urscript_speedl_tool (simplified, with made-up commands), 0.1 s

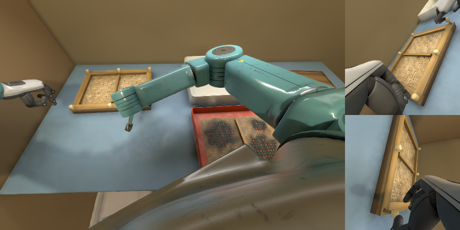R -123 439 360, 43 79 44, -76 5 65, 19, tips 16 23 106, 17 70 107, 6 43 73. L -467 396 311, 4 100 8, -41 8 -91, 0, tips 21 -44 80, 17 -46 124, 6 -44 75. Base. Head -26 57. Camera 514, 0 84 54, 100 0 0

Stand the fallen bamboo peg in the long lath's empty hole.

right: speedl(in_tool([-0.015, 0.004, 0.009, 0.17, 0.69, 0.17]), a=5)
right: rq_move(208)
right: set_thumb([0.002, 0.011, 0.002])
right: set_index([0.000, 0.000, 0.000])
right: set_middle([0.000, 0.000, 0.000])
left: speedl(in_tool([0.000, 0.000, 0.000, 0.00, 0.00, 0.00]), a=5)
left: rq_move(255)
left: set_thumb([0.000, 0.000, 0.000])
left: set_index([0.000, 0.000, 0.000])
left: set_middle([0.000, 0.000, 0.000])
set_base([0.000, 0.000, 0.00])
set_head([0.00, 0.00])
